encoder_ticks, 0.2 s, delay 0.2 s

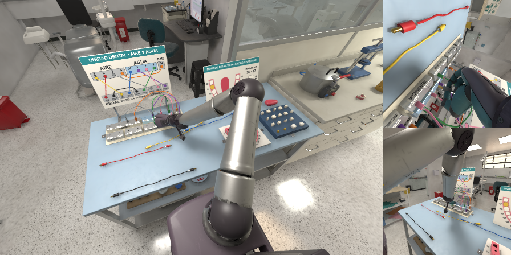R joints 33 62 44 101 -26 -18 -108, 677 79 914, 85 -16 -50, 8 98 -18, 1, tips 17 36 105, 18 58 108, 6 46 62, -10 43 55, -22 42 50. Torso joints 723. Base. Camera 15 127 1605, 60 -21 -77, -33 -94 0
2421,2759,2550,3195,1752,1846,823,1,17,36,105,18,58,108,6,46,62,-10,43,55,-22,42,50,723,0,0,2048

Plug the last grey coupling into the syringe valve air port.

2446,2921,2594,3105,1641,1738,843,0,20,52,96,21,42,98,6,46,62,-10,44,55,-21,41,51,724,0,0,2048
